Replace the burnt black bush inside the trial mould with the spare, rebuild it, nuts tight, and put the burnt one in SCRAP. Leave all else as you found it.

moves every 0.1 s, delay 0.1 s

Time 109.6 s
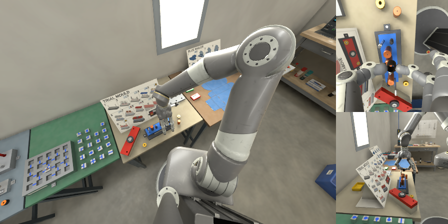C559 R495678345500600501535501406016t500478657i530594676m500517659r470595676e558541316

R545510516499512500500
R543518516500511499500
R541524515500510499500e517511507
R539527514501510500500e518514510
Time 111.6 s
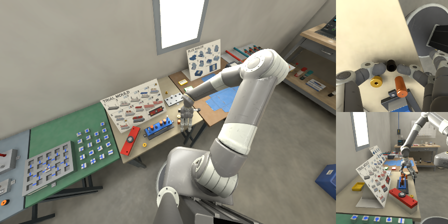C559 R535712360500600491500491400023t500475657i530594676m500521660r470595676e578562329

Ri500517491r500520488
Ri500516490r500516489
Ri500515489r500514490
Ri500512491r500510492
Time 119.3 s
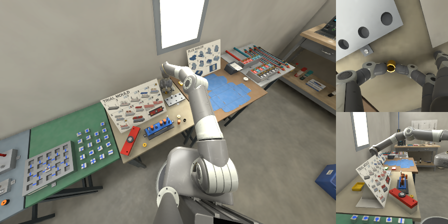C559 R495712436499600500400499500015t500478657i530601673m500516660r470599674e534604353

R502490500i500494503
R501477499500499498500
R499462497500498499500
R499453495500498500500
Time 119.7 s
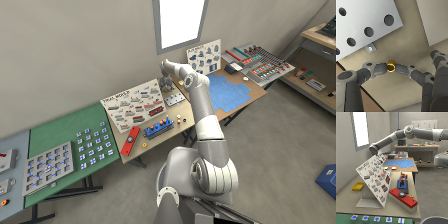C559 R495704435500600500400500499014t500478657i530596676m500516660r470594676e534600352

R500450495500497500500e507469493
R500449495499497500500
R499449494499497500500
R498450493499497499500i500499500m500486493
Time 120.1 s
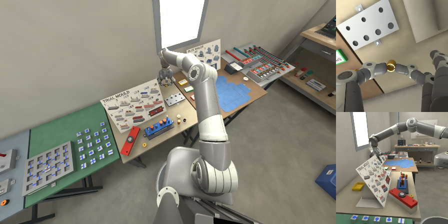C559 R495682433500600501400500495014t500478657i530595676m500516660r470594676e537586349

R499450494499497499500
R499450495499497500500
R499450495500497500500
R498451492500496500500
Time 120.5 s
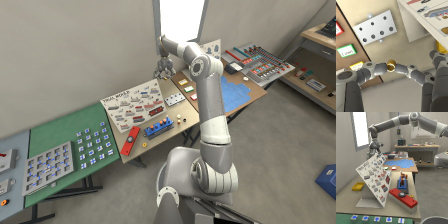C559 R494659431500600500401500490014t500478657i530594676m500516660r470594676e537574344

R497453487499493500500
R496463477499487500500e508474484
R494478464500480500500e516468479
R493490455500475500500
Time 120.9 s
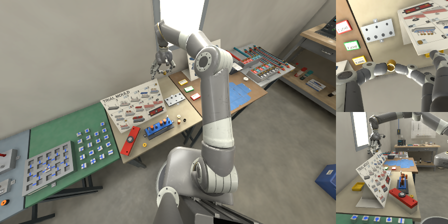C559 R493641422500600501404500474014t500478657i530594676m500516660r470594676e539562337

R491498451499473499500
R491508452499473499500
R491519456499475500500
R492525458499476500500
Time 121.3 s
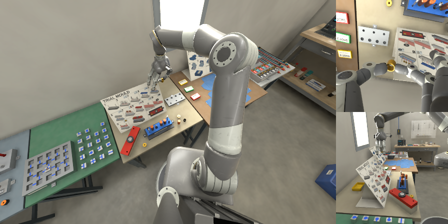C559 R489642401501600501422501437014t500478657i530594676m500516660r470594676e546548326

R493527459499476500500
R492528458499477500500
R492527458499477501500e509496495
R493527459499477501500e508498498
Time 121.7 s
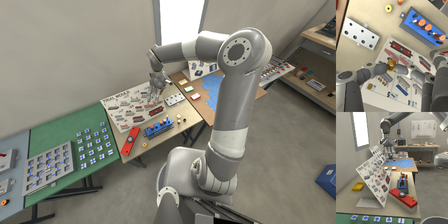C559 R485655382501600501451501413014t500478657i530594676m500516660r470594676e549544321

R493527459499477500500e505499498
R492527458500476500500
R492527458500476500500
R492527459499477500500
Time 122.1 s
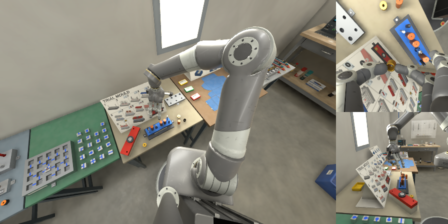C559 R482667364500600501486501401014t500478657i530594676m500516660r470594676e551543320

R492527459499477500500
R492527459500477500500
R493526460500478500500
R495523470499483501500
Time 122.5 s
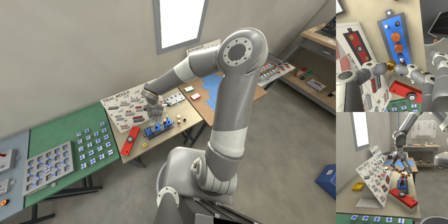C559 R478680345501600501522501402014t500478657i530594676m500516660r470594676e548544321

R497519484499491501500
R499512494500497500500
R500504498
hold
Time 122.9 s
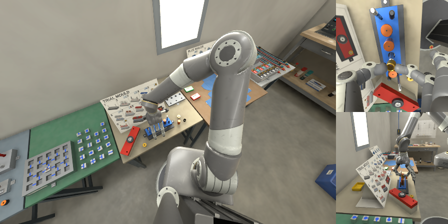C559 R477687338500600500534500406014t500478657i530594676m500516660r470594676e545547324

hold
hold
R500500500
R500501500500499500500
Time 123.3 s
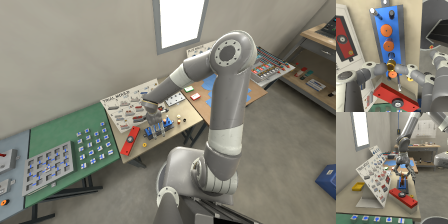C559 R477687339500600500534500406014t500478657i530594676m500516660r470594676e545547324

R500502500502497501500t500508497m500485492
R500505499503496502500
R500511498502497501500
R500518499501498500500
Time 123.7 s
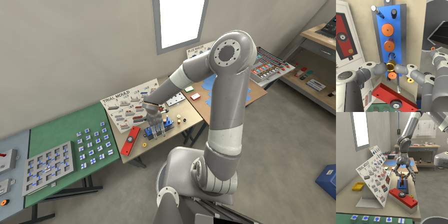C559 R477689339499600503538503408014t500478658i530594676m500515660r470594676e544546324

R500521500
R500521500t500508496m500489493
R500516499
R500511499t500507496m500490494
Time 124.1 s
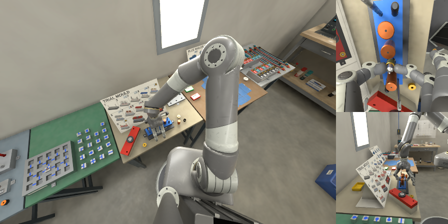C559 R477698338499600503539504408013t500477659i530594676m500514660r470594676e540551328

R500509500
R500508500t500509495m500489494
R500504500
hold
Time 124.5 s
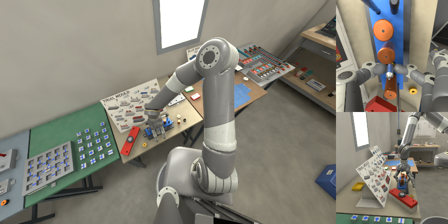C559 R477701338499600504539504408014t500478658i530594676m500515660r470594676e537553330

Rm500487493
hold
Rt500506497m500490495
Rt500502499m500497499
Rt500499500m500501500
Rt500498500m500502500
Rt500496500m500504500
Rt500495500m500505500
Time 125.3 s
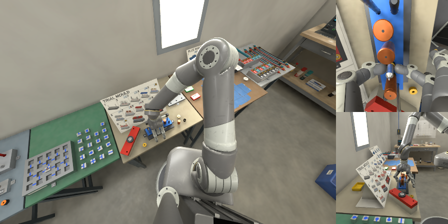C559 R477702338499600504539504408016t500477658i530594676m500516659r470594676e537553330

Rt500490500i500514493m500512500r500513493
Rt500494500i500520489r500517491
Rt500497500i500522486m500507501r500522488
Ri500516489r500515491
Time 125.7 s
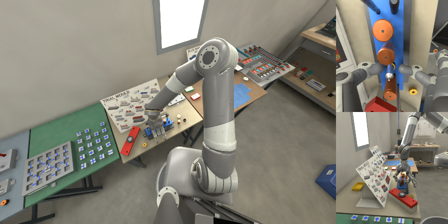C559 R477702338499600504539504408034t500469658i530609669m500526660r470607669e537553330

Rt500501500i500512491r500512491
Ri500508494r500507494
R500499500r500505496
R500494500m500501500r500505496
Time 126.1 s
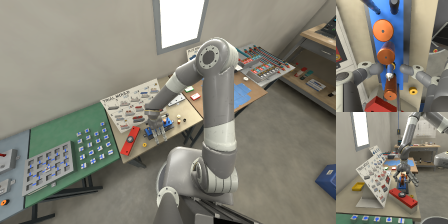C559 R477702338499600504539504408034t500470658i530624658m500527660r470619662e537553330

R500486500499500500500r500504496
R500477500498500499500e515492494
R501471501498500499500r500503497
R502468501498500499500r500505496
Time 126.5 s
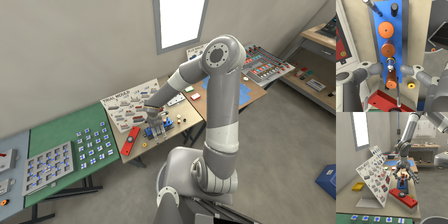C559 R477694338499600502539502408035t500470658i530624657m500528660r470621660e541551328

R507469502498501500500t500498500m500502500
R522476508499506500500r500503497
R538483513499510500500
R544487515499511500500
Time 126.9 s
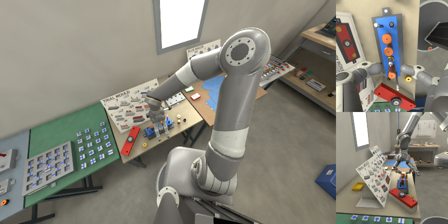C559 R484682341500600500533500406037t500469658i530624657m500529660r470625657e550544321

R545491516500511500500
R544499515500511499500
R542508514500511499500
R537521513500510500500
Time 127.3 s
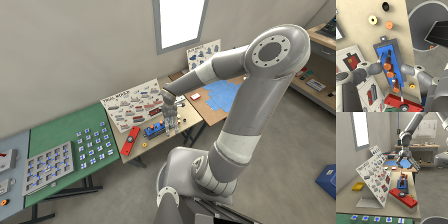C559 R504680348500600500517500401038t500468658i530624657m500530660r470625657e562539313

R532532511500508500500
R529535510500507499500
R526532509500507499500
R518523506501505500500
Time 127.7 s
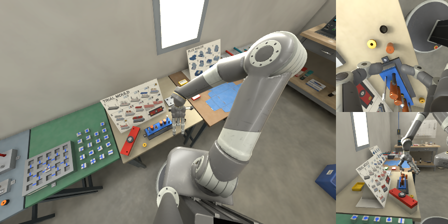C559 R518693353500600499504499400038t500468658i530624657m500530660r470625657e567545318

R511513503501503500500
R505505501
hold
hold
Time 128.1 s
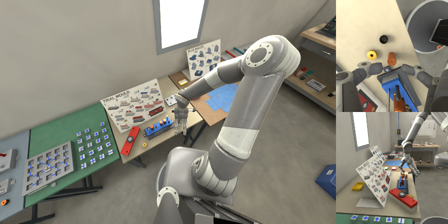C559 R523699354500600500500500400038t500468658i530624657m500530660r470625657e569548321

hold
R500505499
R500511498
R500516499
R500519500
